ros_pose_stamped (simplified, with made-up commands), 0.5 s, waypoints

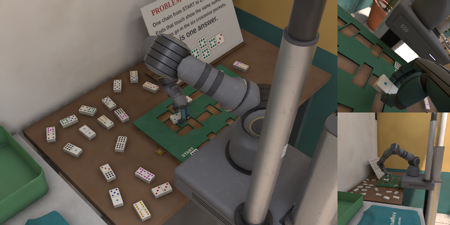R 352 -20 66, 1 1 -100, -96 26 -1, 22, tips 13 22 104, 17 56 105, 3 56 105. Base. Camera -298 670 1017, 51 -50 -70, -70 -71 0
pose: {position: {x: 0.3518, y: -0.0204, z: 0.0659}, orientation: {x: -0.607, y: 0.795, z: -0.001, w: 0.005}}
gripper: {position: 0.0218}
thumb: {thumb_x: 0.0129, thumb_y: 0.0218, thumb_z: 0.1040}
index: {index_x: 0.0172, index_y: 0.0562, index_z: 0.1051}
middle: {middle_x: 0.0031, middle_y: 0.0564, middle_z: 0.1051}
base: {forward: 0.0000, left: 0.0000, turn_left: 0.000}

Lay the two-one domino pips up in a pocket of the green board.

pose: {position: {x: 0.3264, y: -0.0190, z: 0.0445}, orientation: {x: -0.704, y: 0.710, z: 0.000, w: 0.002}}
gripper: {position: 0.0074}
thumb: {thumb_x: 0.0129, thumb_y: 0.0378, thumb_z: 0.0990}
index: {index_x: 0.0177, index_y: 0.0455, index_z: 0.1021}
middle: {middle_x: 0.0034, middle_y: 0.0499, middle_z: 0.1030}
base: {forward: 0.0002, left: 0.0000, turn_left: 0.000}
